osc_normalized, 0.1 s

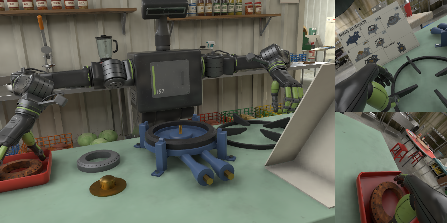R 426 -531 19, 2 -2 -100, 71 -71 2, 96, tips 15 -24 117, 21 118 117, 4 118 118, -12 115 117, -27 108 100. L 428 273 75, 15 -21 -97, -99 0 -15, 32, tips 15 -23 124, 21 -71 125, 4 -70 125, -12 -71 121, -27 -73 110. Base. Camera 1195 -368 325, -92 29 -25, 31 95 -5

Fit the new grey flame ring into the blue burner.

[0.001, -0.001, 0.030, 0.000, 0.000, 0.000, -1.00, 0.006, 0.005, 0.001, 0.000, 0.000, 0.000, 0.000, 0.000, 0.000, 0.000, 0.000, 0.000, 0.000, 0.000, 0.000, 0.000, 0.000, 0.000, 0.000, 0.000, 0.000, 0.33, 0.000, 0.000, 0.000, 0.000, 0.000, 0.000, 0.000, 0.000, 0.000, 0.000, 0.000, 0.000, 0.000, 0.000, 0.000, 0.000, 0.000, 0.000]
